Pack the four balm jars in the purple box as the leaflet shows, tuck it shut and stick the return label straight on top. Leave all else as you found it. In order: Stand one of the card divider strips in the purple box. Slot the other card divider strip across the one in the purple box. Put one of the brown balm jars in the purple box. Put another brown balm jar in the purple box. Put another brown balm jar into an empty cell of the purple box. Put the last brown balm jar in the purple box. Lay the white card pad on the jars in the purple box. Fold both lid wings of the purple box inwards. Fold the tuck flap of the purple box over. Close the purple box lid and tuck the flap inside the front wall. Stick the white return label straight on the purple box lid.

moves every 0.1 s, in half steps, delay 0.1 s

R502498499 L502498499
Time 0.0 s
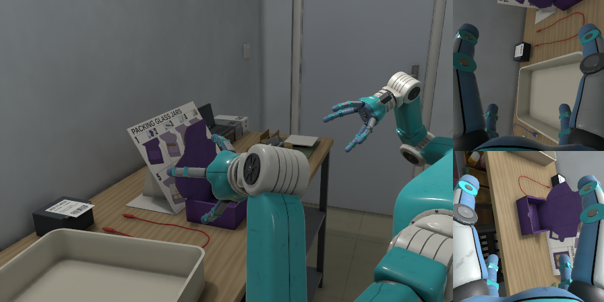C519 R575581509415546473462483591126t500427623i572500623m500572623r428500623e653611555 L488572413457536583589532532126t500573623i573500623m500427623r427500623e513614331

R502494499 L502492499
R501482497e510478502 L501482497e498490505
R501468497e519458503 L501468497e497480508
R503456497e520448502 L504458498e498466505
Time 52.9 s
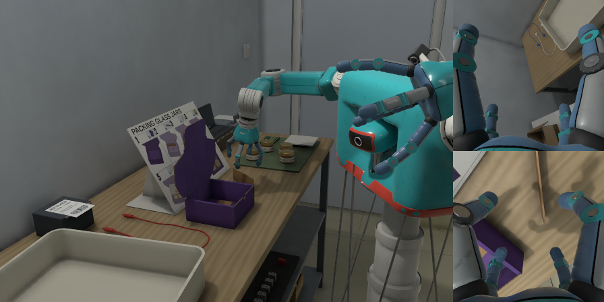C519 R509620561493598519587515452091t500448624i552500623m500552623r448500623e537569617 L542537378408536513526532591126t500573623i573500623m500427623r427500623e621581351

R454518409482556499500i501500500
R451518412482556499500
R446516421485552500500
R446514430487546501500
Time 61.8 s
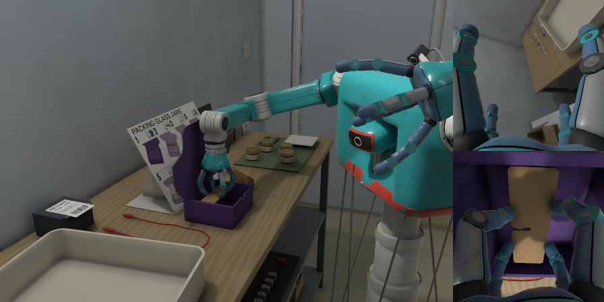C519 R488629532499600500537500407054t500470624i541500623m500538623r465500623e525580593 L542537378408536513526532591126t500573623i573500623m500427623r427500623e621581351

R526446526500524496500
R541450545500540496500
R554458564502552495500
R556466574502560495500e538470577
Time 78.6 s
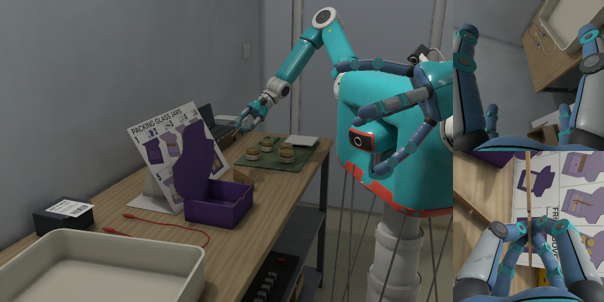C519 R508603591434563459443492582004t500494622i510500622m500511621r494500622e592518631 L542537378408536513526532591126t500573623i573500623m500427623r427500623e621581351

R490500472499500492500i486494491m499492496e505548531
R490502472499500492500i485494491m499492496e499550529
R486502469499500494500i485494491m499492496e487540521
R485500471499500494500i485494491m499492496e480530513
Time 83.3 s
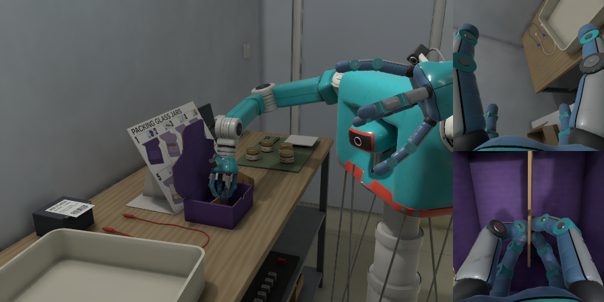C519 R492639533488595471466523591009t500491622i513500622m500513622r491500623e534578610 L542537378408536513526532591126t500573623i573500623m500427623r427500623e621581351

Rt500493500i506500500m500507501r493500500
Rt500493501i505500501m500505501
Ri502500501m500501501r494500501
hold
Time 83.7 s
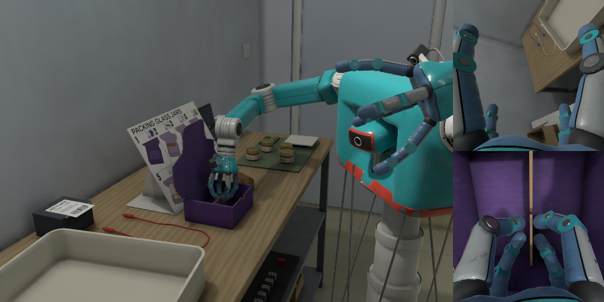C519 R492639533488595471466523591021t500484623i518500622m500518623r485500623e534578610 L542537378408536513526532591126t500573623i573500623m500427623r427500623e621581351

hold
hold
hold
hold
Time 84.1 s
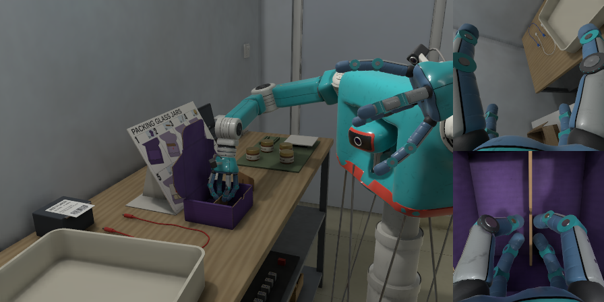C519 R492639533488595471466523591020t500483623i517500623m500517623r483500623e534578610 L542537378408536513526532591126t500573623i573500623m500427623r427500623e621581351

hold
hold
Ri500500501
hold
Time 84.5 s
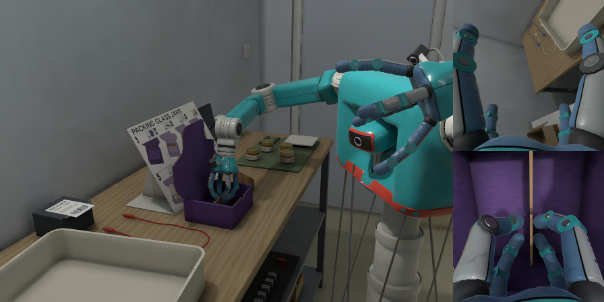C519 R492639533488595471466523591020t500483623i517500623m500517623r483500623e534578610 L542537378408536513526532591126t500573623i573500623m500427623r427500623e621581351

hold
hold
R500484500t500496500i504500500m500504501r496500500
R499470503t500487500i512500500m500512501r487500500
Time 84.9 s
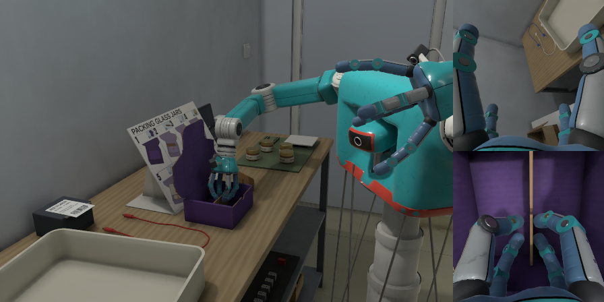C519 R492638533488595471466523591022t500483623i518500624m500517623r483500623e534577610 L542537378408536513526532591126t500573623i573500623m500427623r427500623e621581351

R501456502m500512500
R503444501
R504424500500496500500
R511412506502492499500
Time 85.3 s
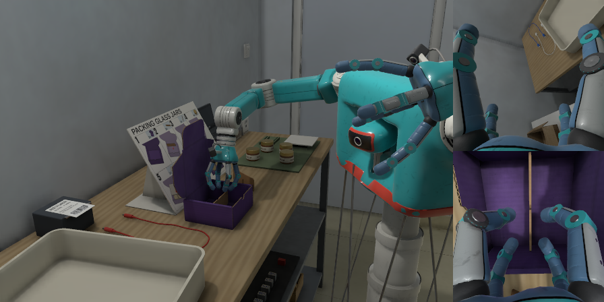C519 R492626533488595471465523591045t500471623i529500624m500529623r471500623e534571612 L542537378408536513526532591126t500573623i573500623m500427623r427500623e621581351

R533426531504476500500
R555448561508458503500e537450550
R560474583509448500500
R557494595507442497500
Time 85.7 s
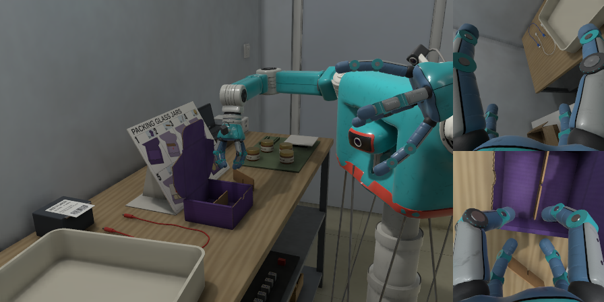C519 R502615545495596474442518579046t500470623i529500624m500529623r470500623e541561621 L542537378408536513526532591126t500573623i573500623m500427623r427500623e621581351

R544506603503436497500
R535508605498436496500
R519504605495438498500
R505500602493444499500
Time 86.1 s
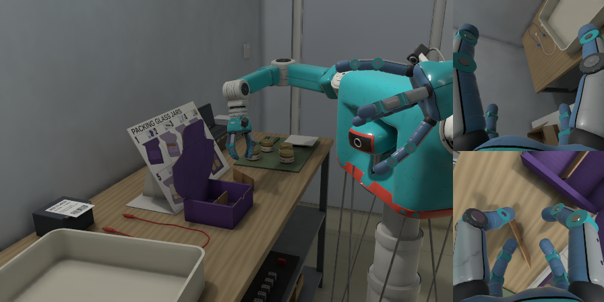C519 R510616568510596474413521544046t500470623i529500624m500529623r470500623e556556633 L542537378408536513526532591126t500573623i573500623m500427623r427500623e621581351

R495496585494458501500
R491496560496470500500
R494496531498484501500
hold
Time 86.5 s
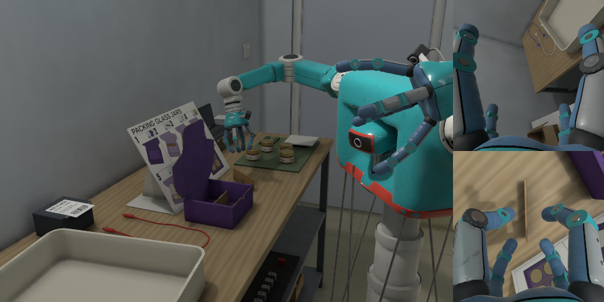C519 R509616582516595473405522521046t500470623i529500624m500529623r470500623e560555635 L542537378408536513526532591126t500573623i573500623m500427623r427500623e621581351

hold
R500498500
hold
hold
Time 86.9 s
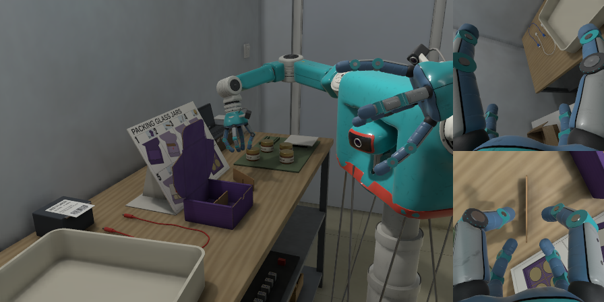C519 R509616582516595474405522521046t500470623i529500624m500529623r470500623e560555635 L542537378408536513526532591126t500573623i573500623m500427623r427500623e621581351

hold
hold
hold
hold
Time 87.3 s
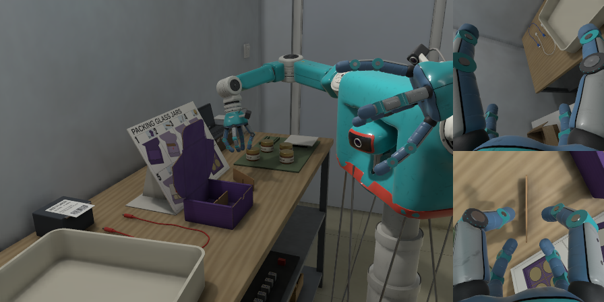C519 R509616582516595474405522521046t500470623i529500624m500529623r470500623e560555635 L542537378408536513526532591126t500573623i573500623m500427623r427500623e621581351

hold
hold
hold
hold
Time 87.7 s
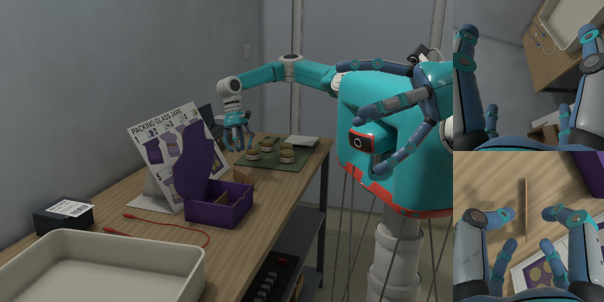C519 R509616582516595474405522521046t500470623i529500624m500529623r470500623e560555635 L542537378408536513526532591126t500573623i573500623m500427623r427500623e621581351

R500524504t500504500i496500500m500497500r504500500
R498548512t500505500i494500500m500495500r505500500
R497560514t500505500r505500500
R497562514t500505500i494500500m500495500r506500500
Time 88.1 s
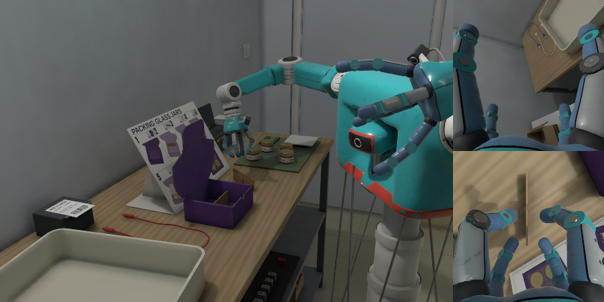C519 R509624583516595473405522521038t500475623i525500624m500526623r474500623e560558635 L542537378408536513526532591126t500573623i573500623m500427623r427500623e621581351

R498556512t500504500m500495500r505500500
R499548507t500503499i495500498m500496499r505500498e497514499
R500542504t500509497i487500495m500488496r512500495
R500536500t500501500i500500499m500499500r501500500
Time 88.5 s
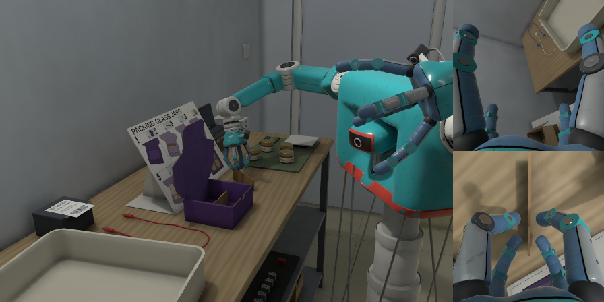C519 R508636585516595473405522521026t500480622i518500622m500520622r481500622e559562635 L542537378408536513526532591126t500573623i573500623m500427623r427500623e621581351

R502532499i503500501
R500524500
R501512502
hold
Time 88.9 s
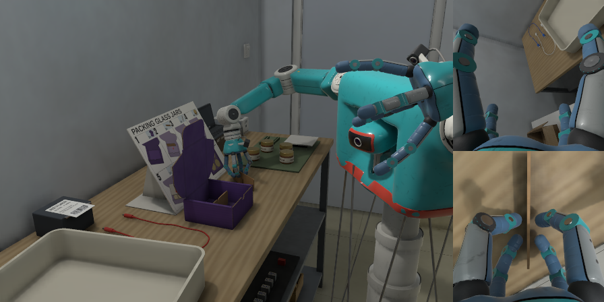C519 R508642585516595473405522521027t500480623i520500623m500520623r480500623e558566634 L542537378408536513526532591126t500573623i573500623m500427623r427500623e621581351

hold
Rr499500500
hold
hold
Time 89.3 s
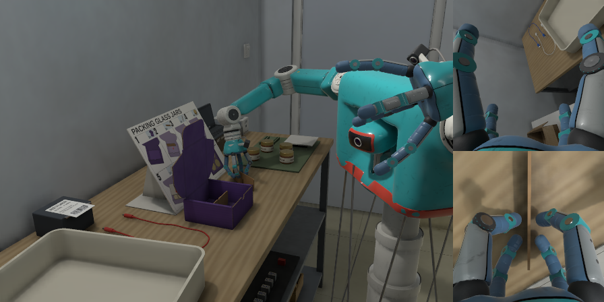C519 R508642585516595473405522521028t500480623i521500623m500521623r480500623e558566634 L542537378408536513526532591126t500573623i573500623m500427623r427500623e621581351

Rt500505500i496500500m500496500r505500500
Rr505500500
Rt500505500i496500500m500496500
Rt500505500i495500500m500495500r505500500
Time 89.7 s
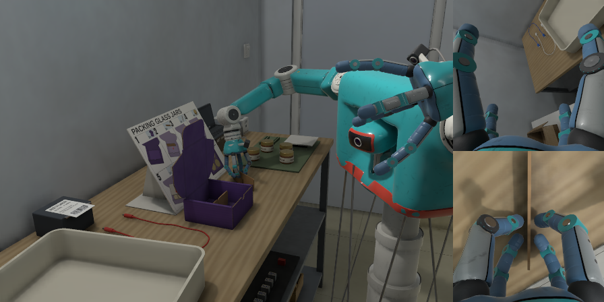C519 R508642585516595473405522521020t500484623i517500623m500517623r483500623e558566634 L542537378408536513526532591126t500573623i573500623m500427623r427500623e621581351

Rt500505500r505500500
Rt500505500i495500500m500495500r505500500
Rt500505500i495500500m500495500r505500500
Rt500505500i495500500m500495500r505500500
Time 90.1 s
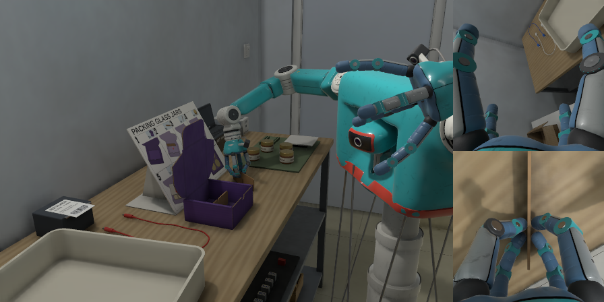C519 R508642585516595473405522521009t500490623i512500623m500513623r488500623e558566634 L542537378408536513526532591126t500573623i573500623m500427623r427500623e621581351

Rt500505500i495500500m500495500r505500500
Rt500499500i500500499m500499500r506500500
Rt500503498i496500498m500496498r504500498
Rt500510494i486500492m500486492r514500492
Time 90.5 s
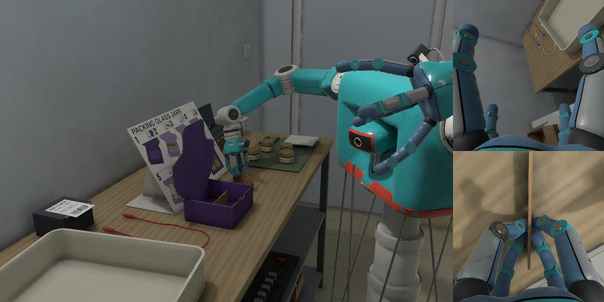C519 R508642585516595473405522521007t500491624i511500623m500511624r492500624e558565634 L542537378408536513526532591126t500573623i573500623m500427623r427500623e621581351

Rt500517489i477500485m500477485r521500484
Rt500519488i474500482m500475482r525500481
Rt500518488i476500483m500476483r524500482
Rt500517489i477500484
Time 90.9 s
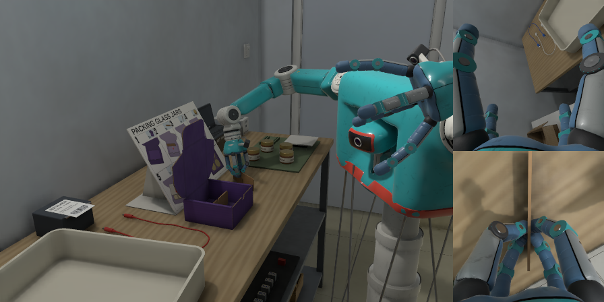C519 R508642585516595473405522521002t500493623i509500622m500508622r493500623e558566634 L542537378408536513526532591126t500573623i573500623m500427623r427500623e621581351

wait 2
R502478499
R502456499
R502450499500490504500
R500456500500478509500
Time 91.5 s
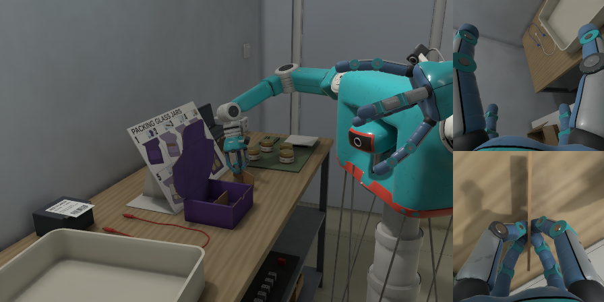C519 R508636585516595474405522521002t500493623i509500622m500508622r493500623e559562635 L542537378408536513526532591126t500573623i573500623m500427623r427500623e621581351

R499462498500460515500
R500466496502444519500
R502468495502436521500
R501468493502432521500
